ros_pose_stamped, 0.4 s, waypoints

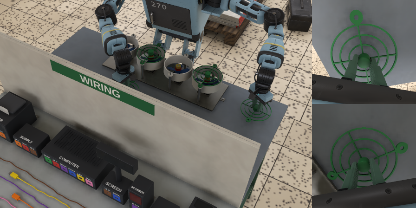R 595 -15 50, 0 0 -100, 97 -25 0, 26. L 434 625 50, 0 0 -100, -54 -84 0, 26. Base. Camera 1823 712 1445, -63 -28 -73, -42 91 1
right_pose: {position: {x: 0.5947, y: -0.0152, z: 0.0496}, orientation: {x: 0.790, y: 0.614, z: 0.000, w: 0.000}}
right_gripper: {position: 0.0258}
left_pose: {position: {x: 0.4339, y: 0.6252, z: 0.0501}, orientation: {x: 0.960, y: -0.280, z: 0.000, w: 0.001}}
left_gripper: {position: 0.0258}
base: {forward: 0.0000, left: 0.0000, turn_left: 0.000}

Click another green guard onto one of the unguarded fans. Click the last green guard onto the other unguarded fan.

right_pose: {position: {x: 0.5032, y: -0.0627, z: 0.1666}, orientation: {x: 0.795, y: 0.607, z: 0.002, w: -0.001}}
right_gripper: {position: 0.0124}
left_pose: {position: {x: 0.4190, y: 0.5021, z: 0.1566}, orientation: {x: 0.963, y: -0.269, z: -0.001, w: 0.000}}
left_gripper: {position: 0.0116}
base: {forward: -0.0001, left: 0.0000, turn_left: 0.000}
